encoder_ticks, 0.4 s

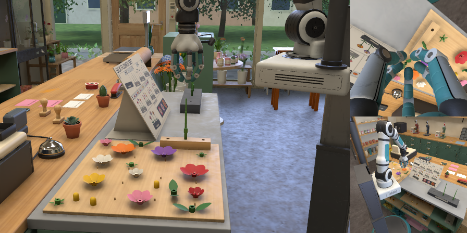R joints -39 11 124 0 46 -53, 388 265 239, 0 -1 -100, -5 100 -1, 22, tips 0 -19 147, 18 -6 147, 11 15 147, -11 15 147, -18 -6 147. Torso joints 822. Base. Camera -220 1408 484, 47 -83 -29, -87 -50 1
1605,2174,3454,2044,2566,1440,22,0,-19,147,18,-6,147,11,15,147,-11,15,147,-18,-6,147,822,0,0,2048

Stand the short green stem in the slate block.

1505,2230,3415,2050,2545,1492,22,0,-19,147,18,-6,147,11,16,147,-11,15,146,-18,-6,147,822,0,0,2048
